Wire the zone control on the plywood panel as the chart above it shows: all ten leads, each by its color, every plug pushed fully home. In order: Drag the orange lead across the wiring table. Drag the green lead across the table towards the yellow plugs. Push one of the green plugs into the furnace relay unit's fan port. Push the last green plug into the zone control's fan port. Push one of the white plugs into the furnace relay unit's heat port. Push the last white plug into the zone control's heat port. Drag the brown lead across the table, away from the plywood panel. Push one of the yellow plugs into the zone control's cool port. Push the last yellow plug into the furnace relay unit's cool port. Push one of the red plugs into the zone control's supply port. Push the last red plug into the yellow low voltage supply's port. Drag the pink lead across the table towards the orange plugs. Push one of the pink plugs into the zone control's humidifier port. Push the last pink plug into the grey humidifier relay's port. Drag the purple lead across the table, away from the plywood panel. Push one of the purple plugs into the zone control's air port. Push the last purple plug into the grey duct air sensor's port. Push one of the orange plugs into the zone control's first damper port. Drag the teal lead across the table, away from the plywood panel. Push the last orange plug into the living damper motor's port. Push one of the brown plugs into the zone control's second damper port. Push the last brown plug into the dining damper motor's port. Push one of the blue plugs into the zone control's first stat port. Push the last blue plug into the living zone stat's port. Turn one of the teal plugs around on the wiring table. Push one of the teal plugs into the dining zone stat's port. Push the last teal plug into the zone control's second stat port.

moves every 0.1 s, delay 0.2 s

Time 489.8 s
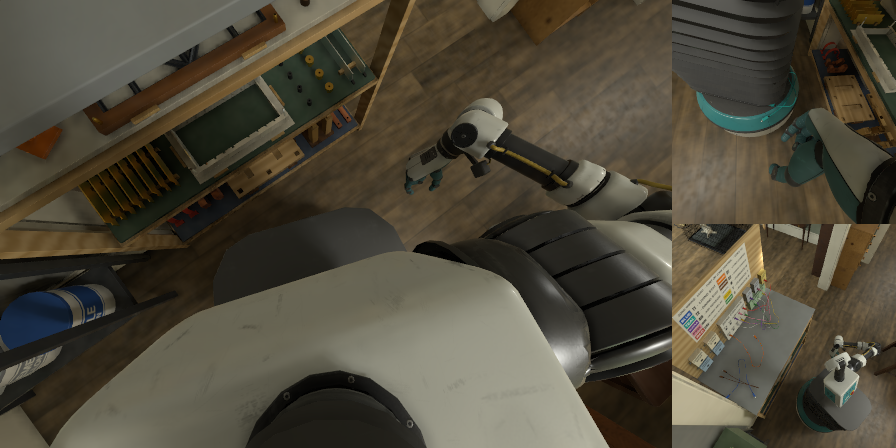C584 R576654281534587465406530486023t515520625i515573626m506543574r490540566l479539560e623570246 E483569

R493513491504487509500t500505499i500495499m500501500r499500500l500500499
R493513491504487509500t501514497i501489497m500501498r500500498l500501498
R493513491505487509500t499495502i498509502m500500502r500500501l500500501
R493514490505486509500i499508502
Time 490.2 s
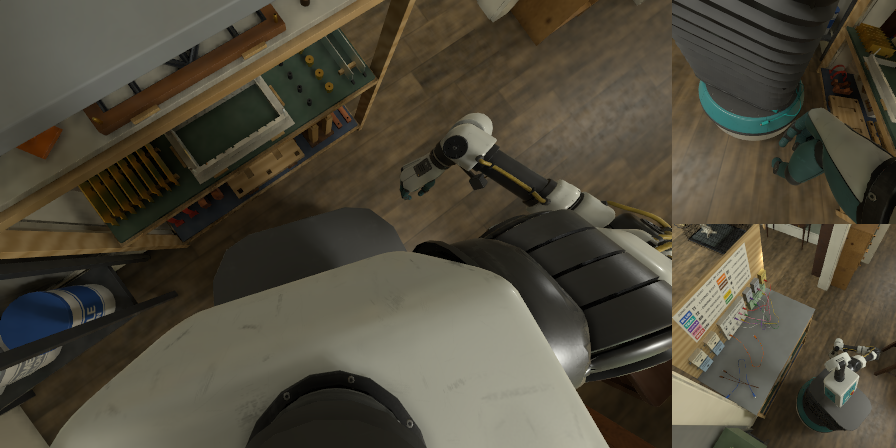C584 R573660278528593476407520470008t516529623i517561623m506543573r490540565l479539559e620578239 E483569

R494514491505486509500m500500502
R493514491504486509500
R493513491504486509500
R493513490504487509500
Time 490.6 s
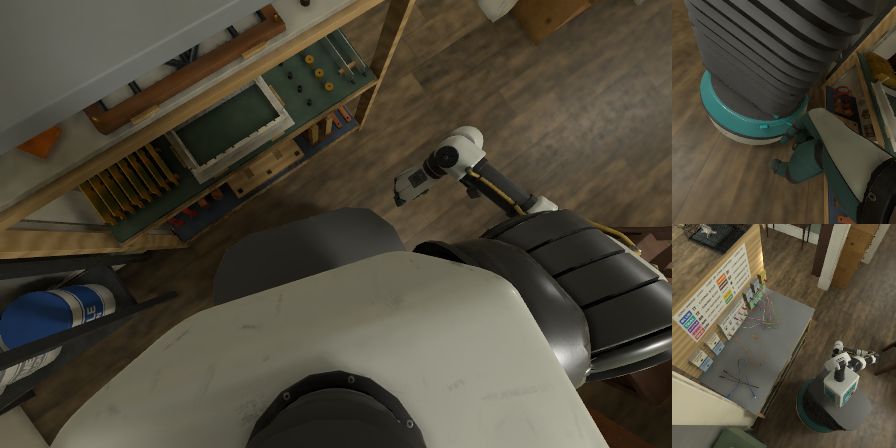C584 R571666276520597486412512454016t515525625i515568625m506543574r490540566l479539559e616585233 E483569

R494513491505486509500
R494514491505486509500
R493514491505486509500
R493514491504487508500
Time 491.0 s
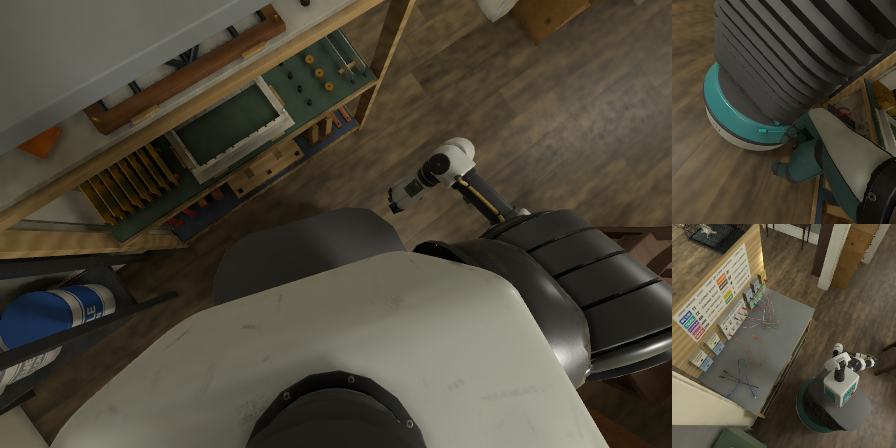C584 R568672273510599495420505440017t515524625i515569625m506544574r490540566l479539560e611591227 E483569

R493514491504486509500
R494514492504486509500
R494514491505487509500
R494514491505487509500
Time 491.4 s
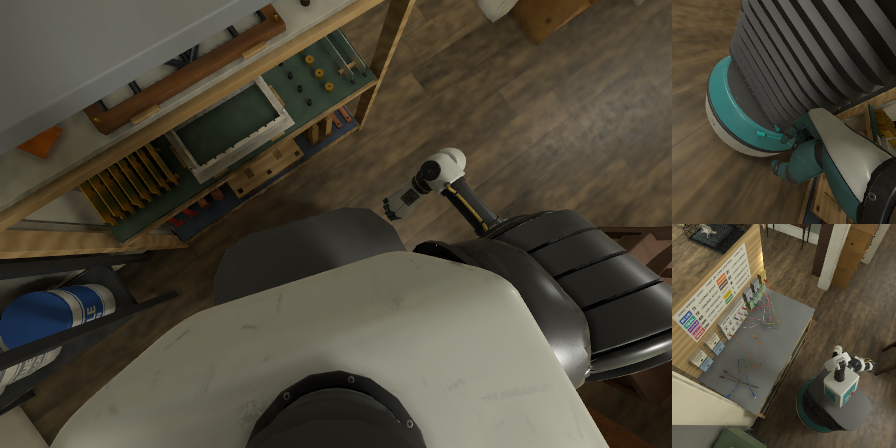C584 R565678270498600501433500426017t514524625i515569625m506544574r490540566l479539560e605597222 E483569

R494514491505487509500
R494514492504486509500
R494514492504487508500
R493515491503491505500
